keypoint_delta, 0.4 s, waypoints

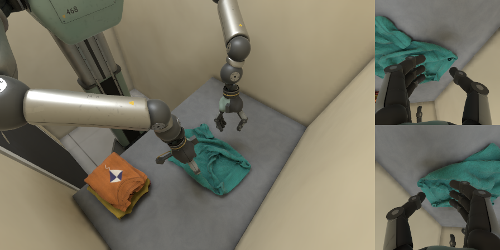R 10 635 263, 31 95 -8, -43 22 87, 50, tips 0 -35 145, 23 33 147, 0 33 146, -23 33 147. L 173 629 428, 12 94 -32, 90 -24 -37, 50, tips 0 34 145, 23 -33 147, 0 -33 146, -23 -33 147. Base. Camera 785, -1 82 57, 100 2 0

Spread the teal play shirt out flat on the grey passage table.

R481498520510503519465506497t500499500i500500499m500500500r500499500 L479498519482502488500506533t500500500i500500500m500499500r500500500 B500500500
